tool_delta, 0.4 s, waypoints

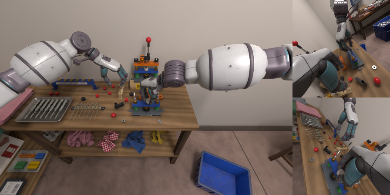R 11 496 465, -3 100 0, -64 -2 77, 18, tips 21 37 153, 34 74 154, 9 76 154. L -174 449 552, 5 100 0, -100 5 -6, 48, tips 21 -24 153, 33 -92 155, 9 -92 154. Base. Head 0 46. Camera 619, 0 72 69, 100 0 0

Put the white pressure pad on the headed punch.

R497521505499500499486t502515496i499493498m499493497 L500500499500500500499t500500500i500500499m500500500 B500500500
